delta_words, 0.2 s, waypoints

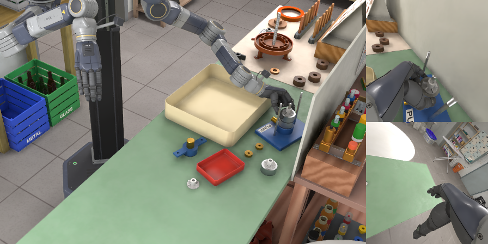R -229 874 1222, 0 100 0, 21 0 -98, 96, tips 15 -12 123, 21 106 124, 4 106 125, -13 107 122, -28 104 102. L 464 1167 1498, 48 65 -59, -77 -1 -64, 33, tips 13 -13 124, 14 -79 125, 6 -43 69, -10 -40 61, -21 -40 55. Base. Camera 1268, 3 64 77, 100 -5 0

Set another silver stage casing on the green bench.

R right 0 tipaway 0t500500500 L up 26 tipaway 0 close 15t504470494i504529493m500500498r500500498l500500498 B500500500
